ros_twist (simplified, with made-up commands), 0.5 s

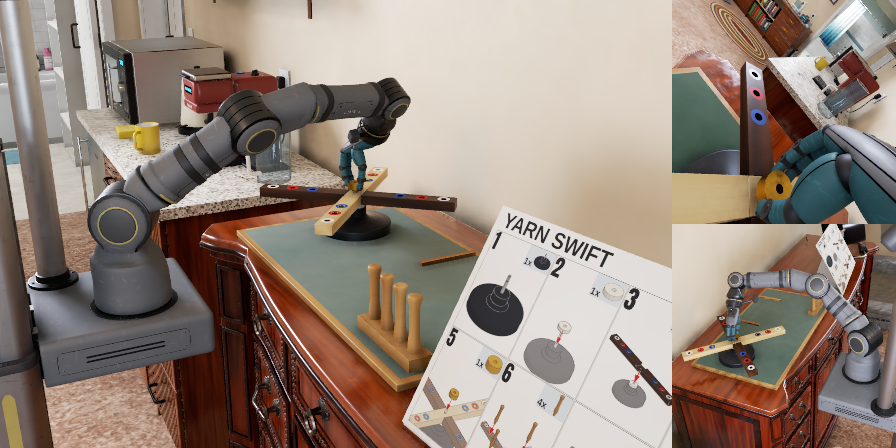R 545 120 115, -1 0 -100, -14 99 0, 25, tips 13 18 104, 17 55 105, 4 56 105. Base. Camera -118 -1275 565, 38 86 -33, 91 -41 -2

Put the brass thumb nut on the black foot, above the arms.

twist: {linear: {x: 0.003, y: 0.002, z: -0.004}, angular: {x: 0.00, y: 0.00, z: -1.93}}
gripper: {position: 0.010}
thumb: {thumb_x: 0.000, thumb_y: 0.000, thumb_z: 0.000}
index: {index_x: 0.000, index_y: 0.000, index_z: 0.000}
middle: {middle_x: 0.000, middle_y: 0.000, middle_z: 0.000}
cmd_vel: {linear: {x: 0.000, y: 0.000}, angular: {z: 0.000}}
